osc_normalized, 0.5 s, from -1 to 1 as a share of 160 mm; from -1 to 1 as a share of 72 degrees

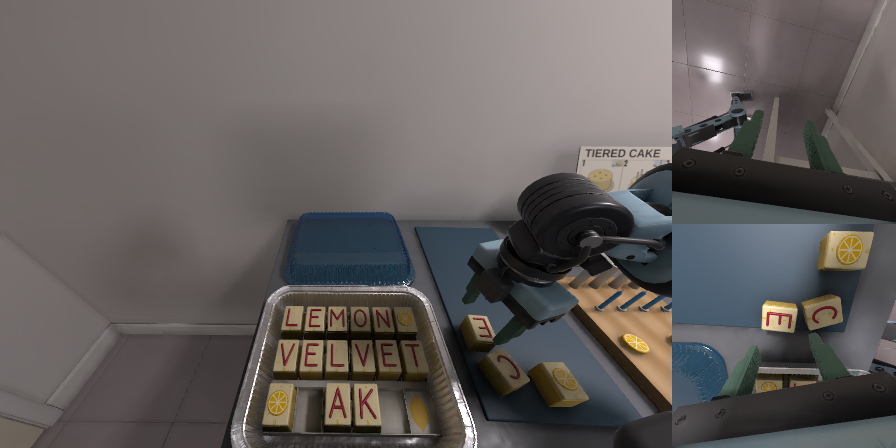R 368 -294 105, 0 0 -100, -100 -7 0, 61. L 354 382 159, 1 -1 -100, 98 -19 1, 50. Base. Head -10 38. Camera 220 -15 454, 77 -14 -62, -18 -98 0

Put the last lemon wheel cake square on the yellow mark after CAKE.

[0.000, 0.000, 0.000, 0.000, 0.000, 0.000, -0.10, 0.000, 0.000, 0.000, 0.000, 0.000, 0.000, 0.10, -0.027, -0.037, -0.155, 0.000, 0.000]
